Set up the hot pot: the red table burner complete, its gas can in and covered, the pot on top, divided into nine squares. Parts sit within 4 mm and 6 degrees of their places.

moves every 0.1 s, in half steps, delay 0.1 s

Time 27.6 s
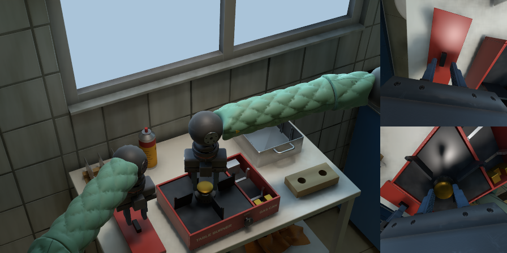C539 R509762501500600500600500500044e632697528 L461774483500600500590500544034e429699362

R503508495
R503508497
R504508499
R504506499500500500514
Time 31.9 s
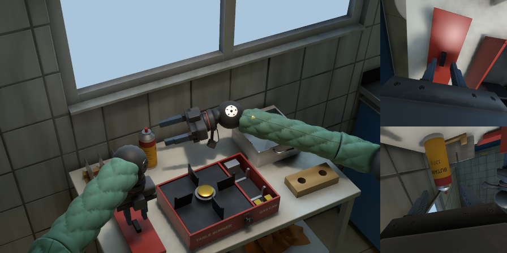C539 R477757554404514477523500403076e649767526 L462774483500600500590500544034e430699362

hold
Re489496499
Re495472510
R503496497e500448518
Re501438520
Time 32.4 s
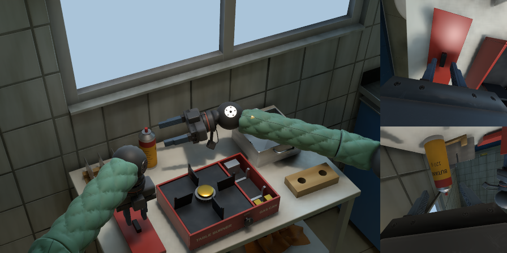C539 R476758554404514477523500403076e649765527 L461774483500600500590500544034e430700362

Re499440517
Re493444514
Re488448510
R502496499e488452508
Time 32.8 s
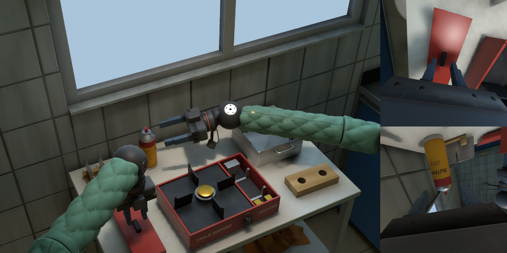C539 R477757553404514477523500403076e652751532 L461774483500600500590500544034e429699362

Re482452507
Re485454505
Re484456503
Re480462501
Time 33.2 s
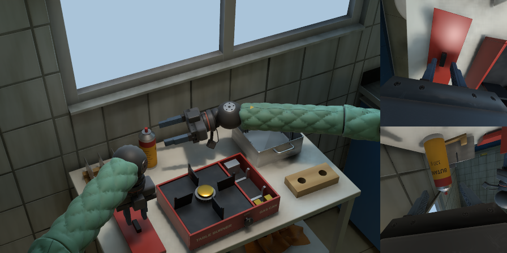C539 R477757553404514477523500403076e653739534 L461774483500600500590500544034e429699362

Re482458500
Re476460500
Re477460498
Re472458498
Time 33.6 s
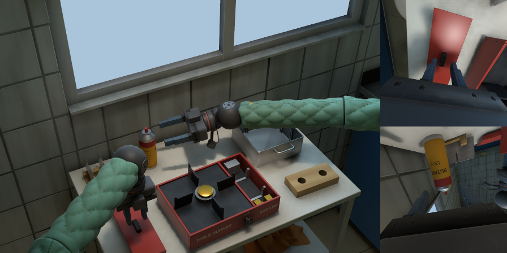C539 R477757553404514477523500403076e652730535 L461774483500600500590500544034e429699362

Re473458497 Le500502516
Re470458496
Re469458495 Le500500513
Re467456492
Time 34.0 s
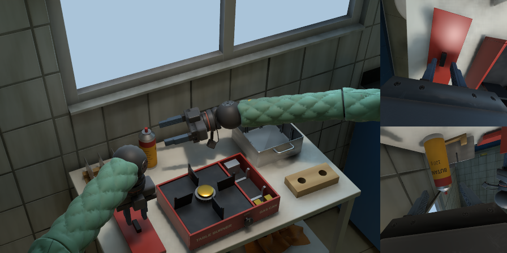C539 R477757554404514477523500403076e650720535 L461774483500600500590500544034e429700362

hold
hold
hold
hold
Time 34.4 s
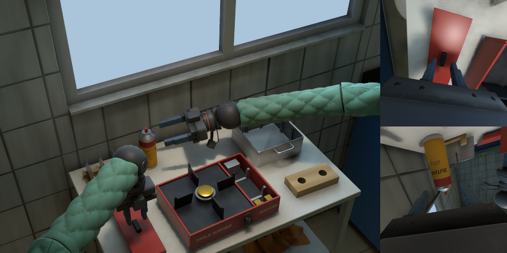C539 R477757553404514477523500403076e648713535 L461774483500600500590500544034e429699362

hold
R490510495
R478524493
R465538490
R460538490498502501500
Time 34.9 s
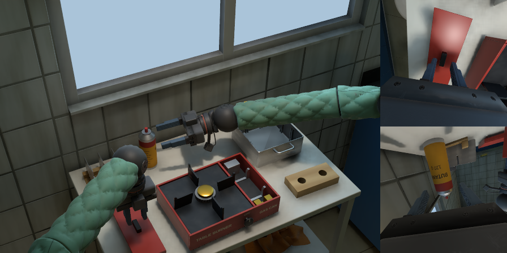C539 R473761553404514477523500403076e646715534 L461774483500600500590500544034e429699362

R460528490e440538483
R465514490e440522483
R482500494501500502500
hold
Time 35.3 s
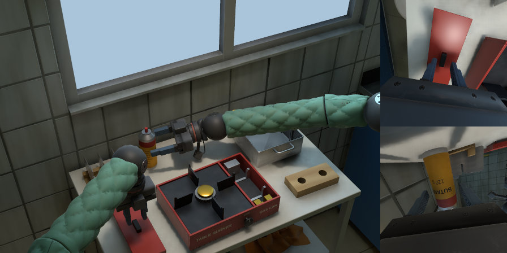C539 R465766551404514478522500403076e637721532 L461774483500600500590500544034e429700362

R504498499
R502496499500500500460
R502496499500500500460
R503496497500500500460
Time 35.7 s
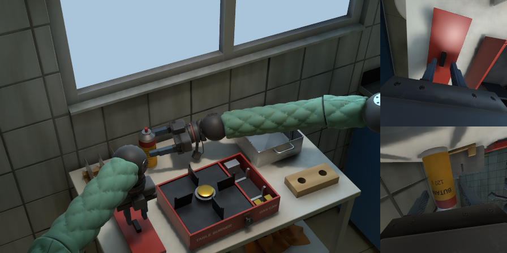C539 R465766551403514478523500403071e636721531 L461774483500600500590500544034e429699362

R503498497500500500460
R504498499500500500490
R504498499500500500490
R503498500500500500490
hold
hold
R503498497
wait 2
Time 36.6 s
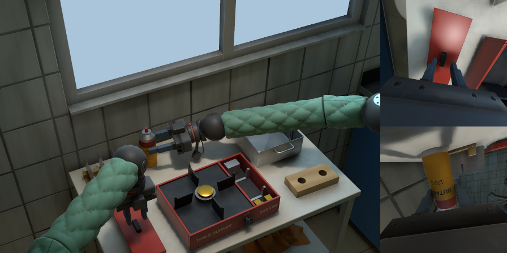C539 R465766551403514478523500403051e636721531 L461774483500600500590500544034e429699362

hold
R503474497
R507450496502498499500
R519424489510492497500
R534416478521482490500e498394491
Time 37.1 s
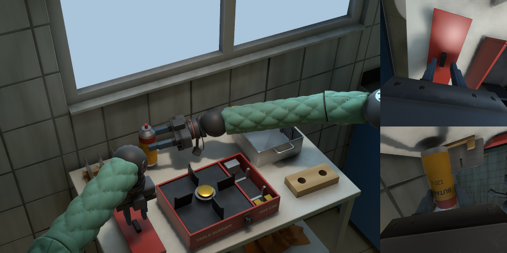C539 R465761551404515477524501403051e637718532 L461774484500600500590500544034e429699362

R552434466532472485500e495378485
R567460458540464482500e496380480
R574486455544460481500e498394476
R576494456546460479500
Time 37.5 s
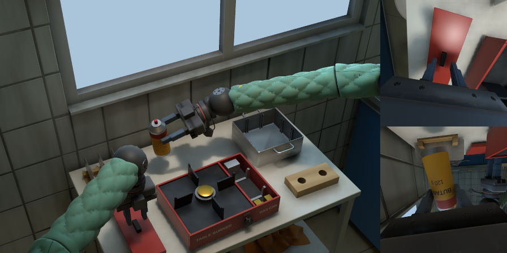C539 R476750544412531464543519412051e641694530 L461774483500600500590500544034e429700362

R578498456547460478500
R580496458547460478500
R578496459544460478500
R581496459546458477500e479412454
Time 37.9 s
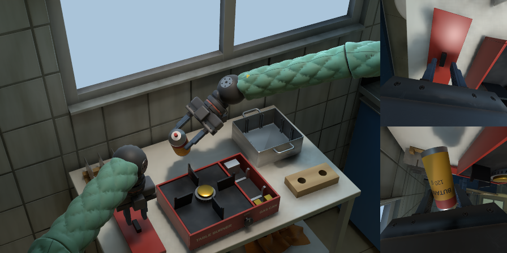C539 R492750535430556456568536437051e643672525 L461774483500600500590500544034e429699362

R580496461546458477500e485422458
R580494461547458478500e493436464
R579496466546460479500e503452473
R579496466546460479500e501448467
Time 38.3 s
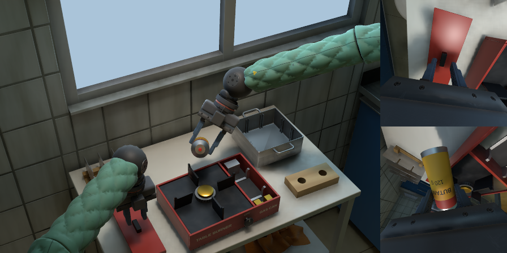C539 R508750528452579461588539472051e644653516 L461774483500600500590500544034e429699362

R579494466546460479500e501450467
R578492465546460477500e497446460
R578492468546460477500e498452464
R576492469546460479500e496450459
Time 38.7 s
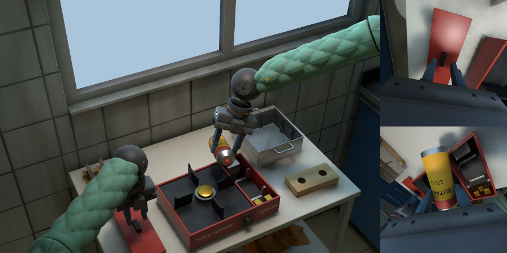C539 R523749521474594479595528509051e648640508 L461774483500600500590500544034e430699362

R576502469546460479500e497460466
R573518471543462479500e493474474
R557544477534470484500e482500494
R538564486522480489500e473526515
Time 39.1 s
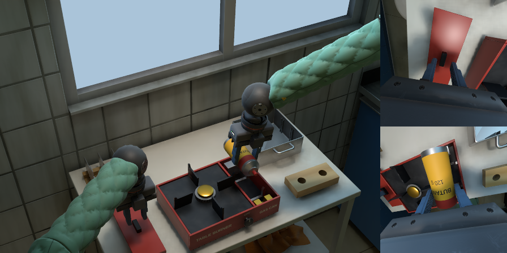C539 R538751516490599505591508540051e651629499 L461774483500600500590500544034e429699362

R522568492513488494500e473546533
R510554497e475544532
R505528496e480530520
Re485518510
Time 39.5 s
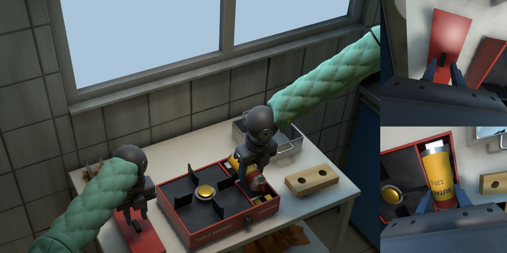C539 R541765515493599512588501547051e648633502 L461774484500600500590500544034e430699362

hold
R503494497
hold
R503502500502500499500
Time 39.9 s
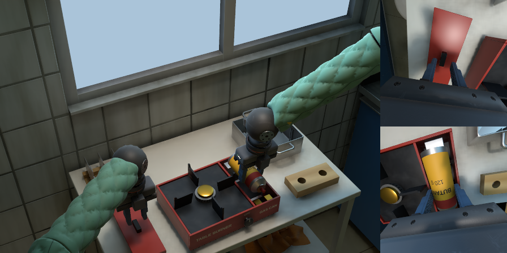C539 R542765514493599512588501547051e647633502 L461774483500600500590500544034e429699362

R501506502
R502508499
R502506499500502500500
R503506497e490526519
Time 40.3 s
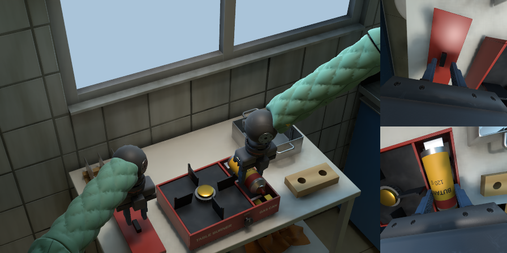C539 R541767514494599512588500547051e646634502 L461774483500600500590500544034e430699362

R503506497e497532527
R503508497e499536530
R502508499e498536525
R502508499
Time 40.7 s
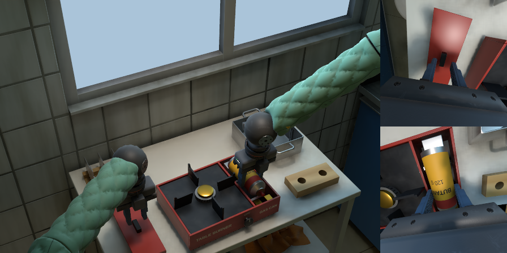C539 R542769514494599512589500546051e647637505 L461774483500600500590500544034e430699362

R502506499
R502504499
R503506500
R503506500
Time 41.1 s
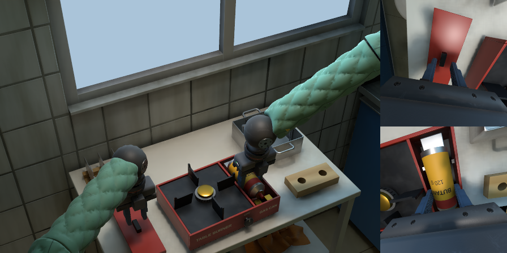C539 R541771514494599512589500546051e647639507 L461774483500600500590500544034e430700362

R503506500
R502508499
R503508497
R503508497
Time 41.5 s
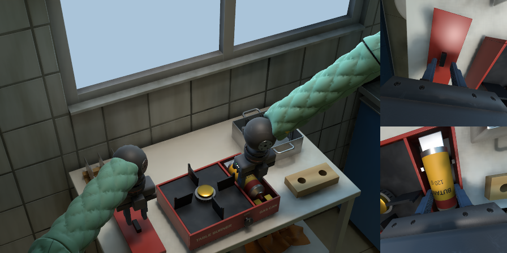C539 R541773514494599512589500546051e646641508 L461774483500600500590500544034e430700362

R503506497
R502506499
R503506500500500500510
R503504500500500500503
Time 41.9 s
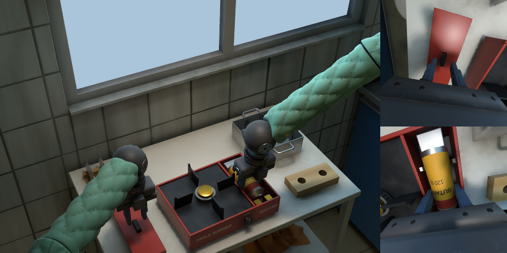C539 R541775514494599512589500546051e645642508 L461774483500600500590500544034e430700362

hold
hold
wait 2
R503492497
R503486497
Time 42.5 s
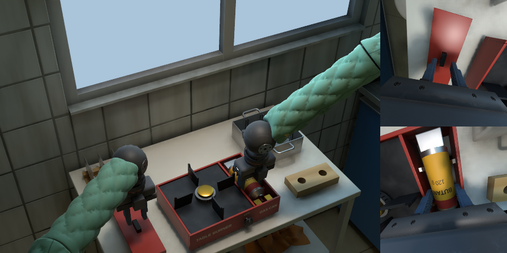C539 R541776514494599512589500546053e645642508 L461774483500600500590500544034e430700362

hold
hold
R502490499
R502492499
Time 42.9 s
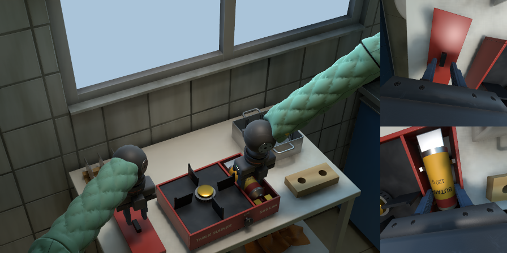C539 R541775514494599512589500546053e645642508 L461774483500600500590500544034e430700362

R502490499 L502500499
R502476499e497500500 L500512497
R502458499e506492498 L499524496
R503440497e513488497 L500530494
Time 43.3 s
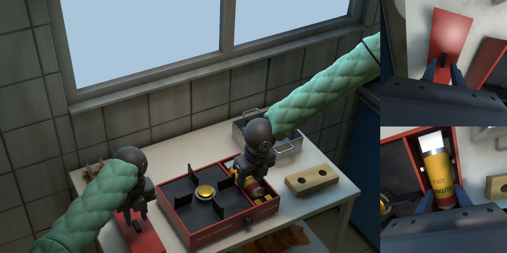C539 R541773514494599512589500546053e646641508 L461776483500600500590500544034e429700362

R504432499e520490499 L502526496500500500466
R515422505e534486497 L502516499
R531422515497500500500e548490501 L503504500
R553426528496500498500e567494508
